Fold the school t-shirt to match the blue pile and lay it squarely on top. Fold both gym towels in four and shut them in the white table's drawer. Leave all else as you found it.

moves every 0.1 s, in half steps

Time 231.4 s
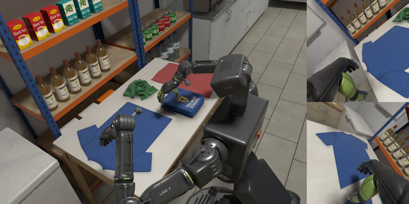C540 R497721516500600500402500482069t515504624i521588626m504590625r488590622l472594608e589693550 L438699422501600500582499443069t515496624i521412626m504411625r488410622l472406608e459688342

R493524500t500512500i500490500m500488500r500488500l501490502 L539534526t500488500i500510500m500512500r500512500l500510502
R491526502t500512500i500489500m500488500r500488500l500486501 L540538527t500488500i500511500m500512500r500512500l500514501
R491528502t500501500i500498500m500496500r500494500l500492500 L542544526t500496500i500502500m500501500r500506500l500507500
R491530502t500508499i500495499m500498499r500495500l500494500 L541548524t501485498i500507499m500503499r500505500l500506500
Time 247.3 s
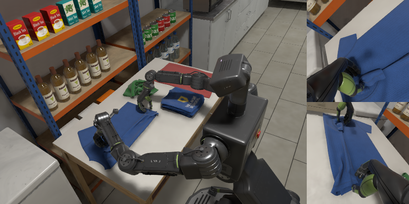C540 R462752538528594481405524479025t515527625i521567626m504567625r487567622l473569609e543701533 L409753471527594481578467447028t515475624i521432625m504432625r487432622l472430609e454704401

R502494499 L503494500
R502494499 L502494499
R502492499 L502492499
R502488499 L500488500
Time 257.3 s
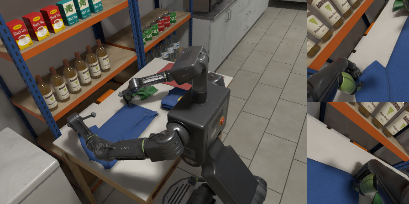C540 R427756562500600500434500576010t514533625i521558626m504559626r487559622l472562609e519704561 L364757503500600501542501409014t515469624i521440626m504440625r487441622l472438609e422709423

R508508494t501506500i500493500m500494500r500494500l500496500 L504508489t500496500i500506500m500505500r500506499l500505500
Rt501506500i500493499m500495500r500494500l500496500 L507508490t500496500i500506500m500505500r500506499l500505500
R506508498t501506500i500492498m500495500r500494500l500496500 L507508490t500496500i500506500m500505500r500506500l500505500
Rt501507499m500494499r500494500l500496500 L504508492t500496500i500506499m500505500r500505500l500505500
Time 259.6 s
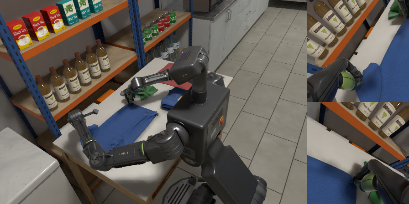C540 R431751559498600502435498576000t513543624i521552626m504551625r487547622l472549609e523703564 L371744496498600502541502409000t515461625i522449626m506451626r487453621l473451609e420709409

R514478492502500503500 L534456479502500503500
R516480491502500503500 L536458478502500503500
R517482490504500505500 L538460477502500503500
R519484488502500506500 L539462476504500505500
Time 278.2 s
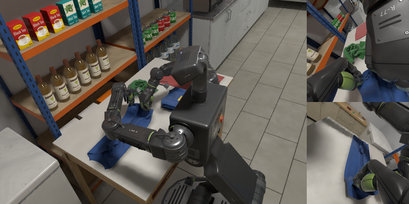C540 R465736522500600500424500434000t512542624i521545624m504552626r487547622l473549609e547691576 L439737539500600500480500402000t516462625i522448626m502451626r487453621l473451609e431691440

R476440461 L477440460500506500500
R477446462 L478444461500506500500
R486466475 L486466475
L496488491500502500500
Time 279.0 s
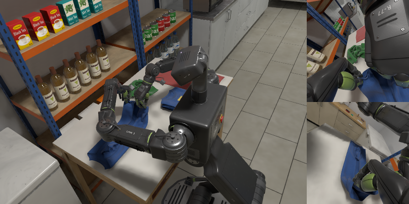C540 R461726515500600500424500434000t512542624i521545624m504552626r487547622l473549609e538689575 L434727533500600500476500403000t516462625i522448626m502451626r487453621l473451609e428687434

L499498496
R499498496 L499498496
hold
hold
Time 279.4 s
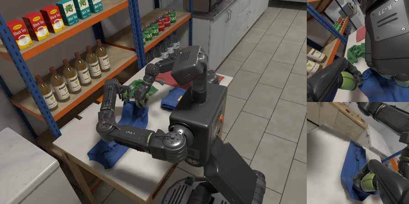C540 R460726515500600500424500434000t512542624i521545624m504552626r487547622l473549609e538689575 L434727532500600500476500403000t516462625i522448626m502451626r487453621l473451609e428687434

hold
hold
R492474479500498500500 L491472482500504500500
R483450460e454474492 L480446467501508502500
R476442448501498502500 L472438456501508502500
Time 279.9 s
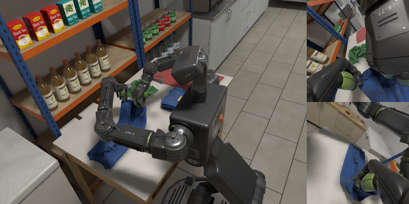C540 R458719510500600500425500434000t512542624i521545624m504552626r487547622l473549609e533686574 L431720528499600501473501404000t516462625i522448626m502451626r487453621l473451609e427684432

R474448449501498502500 L471448454500508500500
R474454452 L471454454500510500500
R474460452 L469460453500510500500
R474462449498498501500 L469462453500510500500e491480474
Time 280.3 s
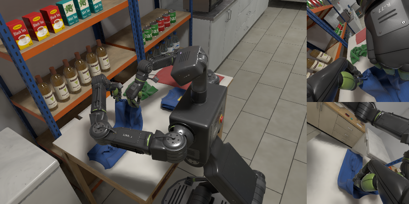C540 R452710499500600500426500433000t512542624i521545624m504552626r487547622l473549609e521681571 L424711519500600501467501406000t516462625i522448626m502451626r487453621l473451609e424681425

R473466448 L468466451498510501500
R473472448 L467472450498510501500t504461480
R472478446 L467478450500510500500
R472484446500498500500 L467482450499510498500
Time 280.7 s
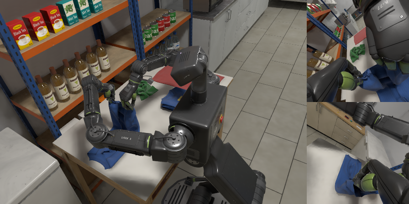C540 R446705488500600500427500432000t512542624i521545624m504552626r487547622l473549609e509677565 L417706509499600501460500409000t516462625i522448626m502451626r487453621l473451609e422679419

R470488447 L467488450499510498500
R471492449e456482465 L468492451500510500500
R470498450501498502500e459486466 L467498450500510500500
R470504450 L470504450500510500500
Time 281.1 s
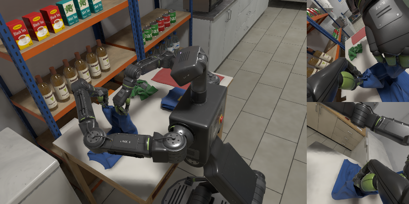C540 R439704478500600501428500431000t512542624i521545624m504552626r487547622l473549609e499674557 L409705498500600501453501412000t516462625i522448626m502451626r487453621l473451609e421679413

R470510450 L468510451498510501500
R471514452498498501500 L468514451498510501500
R472518453 L469518453500510500500e497506480
R472524453 L472524453500510500500e498508477
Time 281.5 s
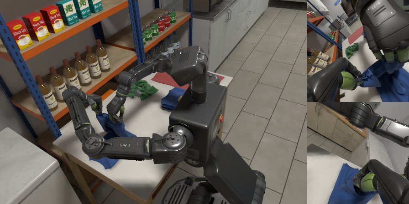C540 R432708467499600500428500430000t512542624i521545624m504552626r487547622l473549609e490675548 L402709488500600501446501416000t516462625i522448626m502452626r487453621l473451609e420681407

R475526456 L475526456500510500500
R485518474 L484518472
hold
L504496502498500501500
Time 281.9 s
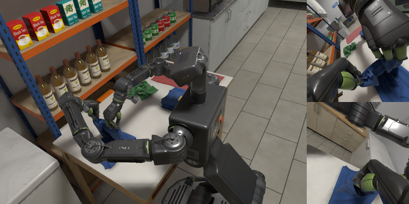C540 R429711462499600500428500430000t512542624i521545624m504552626r487547622l473549609e486677543 L399712483500600501443501418000t516462625i522448626m502452626r487453621l473451609e420683404

hold
hold
hold
R503498500 L504498502
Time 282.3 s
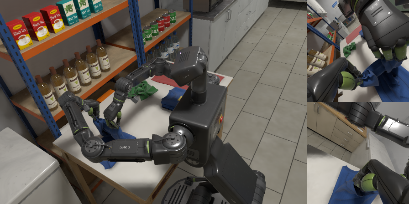C540 R429711462499600500428499430000t512542624i521545624m504552626r487547622l473549609e486677543 L399712483500600500443500418000t516462625i522448626m502452626r487453621l473451609e420683404

R505498504
L505498504
hold
R503496500500498500500
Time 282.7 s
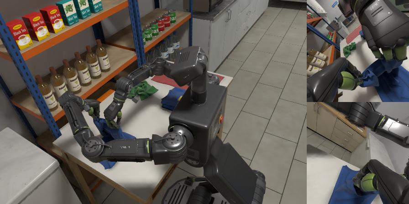C540 R429711463499600500428499430000t512542624i521545624m504552626r487547622l473549609e487677544 L399712483500600500443500418000t516462625i522448626m502452626r487453621l473451609e420683404

hold
hold
hold
R491514482502500499500 L491512482501504502500
R478530461 L479528466501508502500
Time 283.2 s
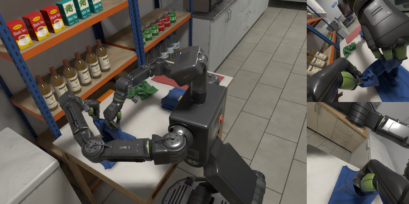C540 R428712462500600500429500430000t512542624i521545624m504552626r487547622l473549609e485677542 L398713482499600501442500418000t516462625i522448626m502452626r487453621l473451609e420684403

R472540453 L472540456500508500500
R475544456500498500500 L473544458500508500500
R478546461 L476546461500508500500
R480546463 L479546466500506500500
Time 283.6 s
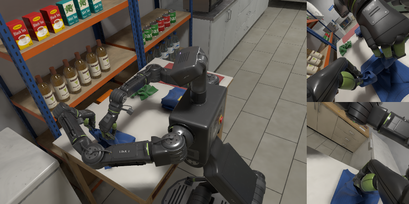C540 R422722452501600501430501429000t512542624i521545624m504552626r487547622l473549609e480682533 L392723473500600501438501422000t517462625i522448626m502452626r487453621l473451609e420688400

R481548464e484524462 L480546467500506500500
R481550464e484522462 L479550466498506501500
R482550466e487526462 L480552467498504501500
R484554469500498500500e489532466 L484556469500504500500
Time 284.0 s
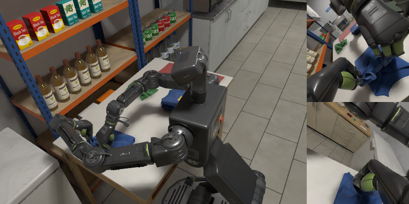C540 R417734444501600501430501429000t512542624i521545624m504552626r487547622l473549609e476688525 L387735466500600500435500424000t517461625i522448626m502452626r487453621l473451609e421693398

R483546470 L484544475501504502500e501512502
R485552474 L486552475
R486548475 L486546478498502501500
R492546479 L489548478
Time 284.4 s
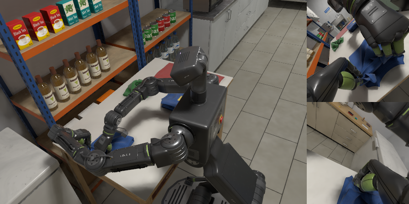C540 R413744438501600500430501428000t512542624i521545624m504552626r487547622l473549609e474693517 L383745460500600501433501426000t517461625i522448626m502452626r487453621l473451609e421697398

R496526488 L493526488
hold
R503498500
hold
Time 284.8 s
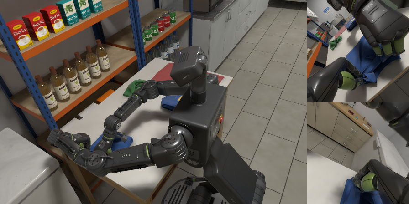C540 R412748436500600500430501428000t512542624i521545624m504552626r487547622l473549609e474695515 L382749458500600501433500426000t517461625i522448626m502452626r487453621l473451609e422698398

hold
hold
R502500503 L506500501
R504502505 L510502503500498500500
R505504506498498501500 L511504502500496500500
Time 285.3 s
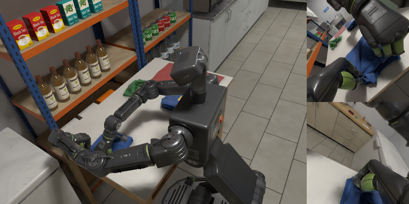C540 R412749436500600500430501428000t512542624i521545624m504552626r487547622l473549609e474696515 L382750459500600500433500426000t517461625i522448626m502452626r487453621l473451609e422698398

R503504508 L512504503500496500500
R503504508500498500500 L512506503500496500500
R503506508500496500500 L514506502500496500500
R504506505 L511506502500496500500
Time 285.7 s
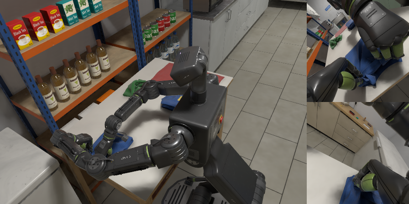C540 R412750438500600500432500427000t512542624i521545624m504552626r487547622l473549609e475697517 L384751459500600500435500424000t517461625i522448626m502452626r487453621l473451609e422700395

R504502505 L510504503
hold
hold
R503498500
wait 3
